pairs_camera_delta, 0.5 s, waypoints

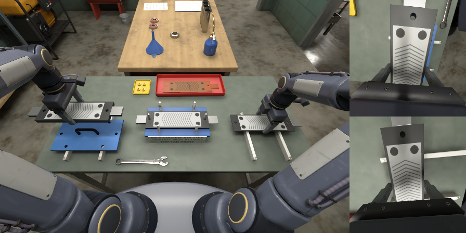R 391 22 698, 0 58 82, 0 82 -58, 87. L -372 -21 592, 0 57 82, 0 82 -57, 88. Base. Head 0 55. Camera 1452, 0 -57 -82

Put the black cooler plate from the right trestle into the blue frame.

R: position x=-39 y=-54 z=-78 rotation rx=+0.2 ry=+0.0 rz=+0.0 grip=-10 | L: position x=+0 y=-1 z=-2 grip=-10 | base forward=+0 left=+0 turn_left=+0.0
